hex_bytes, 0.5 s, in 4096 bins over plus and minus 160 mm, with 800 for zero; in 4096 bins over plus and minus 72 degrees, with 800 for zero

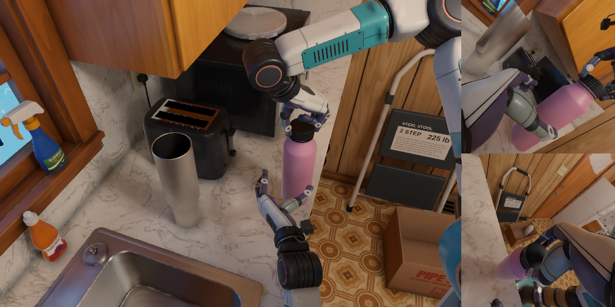R 144 503 593, 0 100 0, 95 0 31, 49, tips 14 15 123, 25 78 123, 4 79 123, -8 28 64, -17 31 57. L 107 620 530, 47 0 88, 88 0 -47, 93, tips 15 10 122, 21 -103 119, 4 -105 123, -13 -106 119, -28 -102 98. Camera 809, -3 70 71, 100 4 0

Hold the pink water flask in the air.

800800800800800800A1880080080080080080080680480D800800800800800800801822A73800800800000800800800800800800800800800800800800800800800
